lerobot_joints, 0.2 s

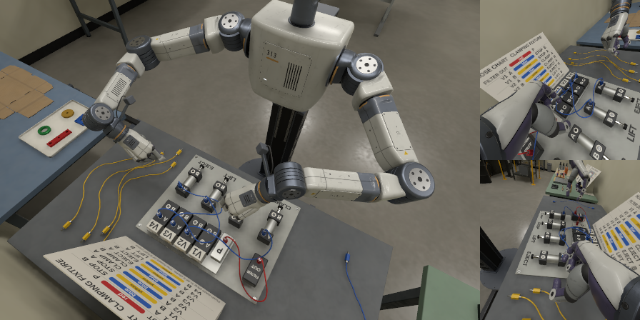R joints 63 58 -67 81 119 -85 -48, 487 -290 164, -43 9 -90, 27 96 -3, 23, tips 17 21 107, 16 74 108, 6 44 74, -10 40 66, -22 39 59. L joints 67 43 -69 107 75 -57 32, 532 52 212, -19 -30 -93, -83 56 -1, 26, tips 15 -20 125, 15 -77 126, 6 -44 74, -10 -40 66, -22 -39 59. Torso joints 764. Base. Camera 814 211 897, -51 -26 -82, -50 87 3
{"right_j1.pos": 62.8, "right_j2.pos": 57.9, "right_j3.pos": -66.6, "right_j4.pos": 80.5, "right_j5.pos": 118.7, "right_j6.pos": -85.1, "right_j7.pos": -48.0, "right_grip.pos": 24, "right_thumb_x.pos": 16.5, "right_thumb_y.pos": 20.7, "right_thumb_z.pos": 106.9, "right_index_x.pos": 16.4, "right_index_y.pos": 73.8, "right_index_z.pos": 107.7, "right_middle_x.pos": 5.7, "right_middle_y.pos": 43.7, "right_middle_z.pos": 74.3, "right_ring_x.pos": -10.1, "right_ring_y.pos": 39.7, "right_ring_z.pos": 65.7, "right_little_x.pos": -21.7, "right_little_y.pos": 39.1, "right_little_z.pos": 59.4, "left_j1.pos": 66.9, "left_j2.pos": 43.1, "left_j3.pos": -68.7, "left_j4.pos": 106.7, "left_j5.pos": 75.3, "left_j6.pos": -57.0, "left_j7.pos": 32.4, "left_grip.pos": 27, "left_thumb_x.pos": 15.2, "left_thumb_y.pos": -19.5, "left_thumb_z.pos": 124.7, "left_index_x.pos": 15.4, "left_index_y.pos": -77.1, "left_index_z.pos": 125.7, "left_middle_x.pos": 6.4, "left_middle_y.pos": -43.7, "left_middle_z.pos": 74.1, "left_ring_x.pos": -9.8, "left_ring_y.pos": -40.4, "left_ring_z.pos": 65.9, "left_little_x.pos": -21.7, "left_little_y.pos": -38.8, "left_little_z.pos": 59.4, "t1.pos": 764.2, "forward.pos": 0.0, "left.pos": 0.0, "turn_left.pos": 0.0}

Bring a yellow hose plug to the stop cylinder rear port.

{"right_j1.pos": 60.2, "right_j2.pos": 55.0, "right_j3.pos": -68.1, "right_j4.pos": 75.6, "right_j5.pos": 117.8, "right_j6.pos": -88.4, "right_j7.pos": -55.8, "right_grip.pos": 17, "right_thumb_x.pos": 16.5, "right_thumb_y.pos": 24.5, "right_thumb_z.pos": 105.5, "right_index_x.pos": 17.2, "right_index_y.pos": 68.7, "right_index_z.pos": 106.4, "right_middle_x.pos": 6.2, "right_middle_y.pos": 43.7, "right_middle_z.pos": 73.4, "right_ring_x.pos": -10.1, "right_ring_y.pos": 40.7, "right_ring_z.pos": 64.7, "right_little_x.pos": -21.5, "right_little_y.pos": 39.1, "right_little_z.pos": 59.5, "left_j1.pos": 68.8, "left_j2.pos": 40.7, "left_j3.pos": -70.7, "left_j4.pos": 107.7, "left_j5.pos": 69.9, "left_j6.pos": -58.3, "left_j7.pos": 40.8, "left_grip.pos": 18, "left_thumb_x.pos": 15.6, "left_thumb_y.pos": -24.1, "left_thumb_z.pos": 123.7, "left_index_x.pos": 15.9, "left_index_y.pos": -70.1, "left_index_z.pos": 124.7, "left_middle_x.pos": 6.4, "left_middle_y.pos": -43.7, "left_middle_z.pos": 74.2, "left_ring_x.pos": -9.8, "left_ring_y.pos": -40.4, "left_ring_z.pos": 66.0, "left_little_x.pos": -21.5, "left_little_y.pos": -38.8, "left_little_z.pos": 59.4, "t1.pos": 764.4, "forward.pos": 0.0, "left.pos": 0.1, "turn_left.pos": 0.0}
